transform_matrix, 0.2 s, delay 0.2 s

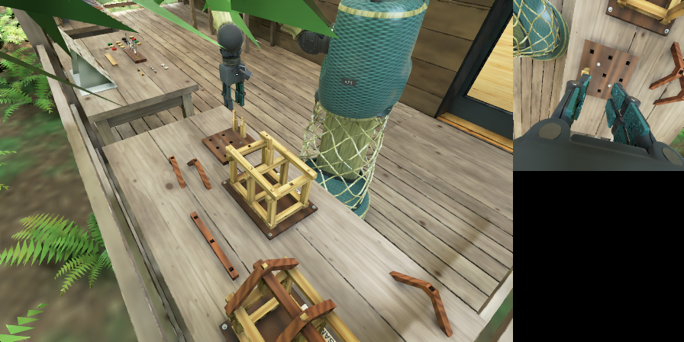R 558 -344 210, 1 1 -100, 91 -41 1, 38. Base. Camera 1336 211 743, -62 -37 -69, -50 86 0
matrix: 0.410 0.912 0.009 0.558 0.912 -0.410 0.005 -0.344 0.009 0.006 -1.000 0.210; gripper: 0.038
base: 0.000 0.000 0.000

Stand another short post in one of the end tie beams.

matrix: 0.411 0.911 0.002 0.499 0.911 -0.411 -0.002 -0.390 -0.001 0.002 -1.000 0.165
